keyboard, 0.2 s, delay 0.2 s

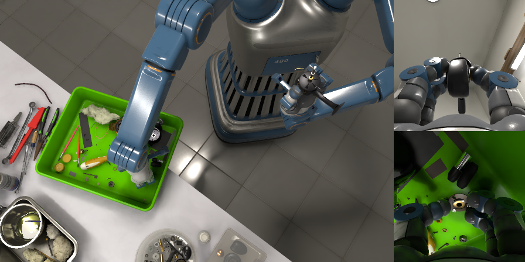R -165 884 176, -5 100 5, 36 6 -93, 19, tips 0 -23 108, 15 19 109, -15 19 109. L 228 589 293, -19 -98 -8, -77 20 -60, 22, tips 0 23 115, 15 -22 117, -15 -22 117. Camera 901, 0 95 31, 100 0 0

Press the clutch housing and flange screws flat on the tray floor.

R> x8 index 0 -2 0 L> x15
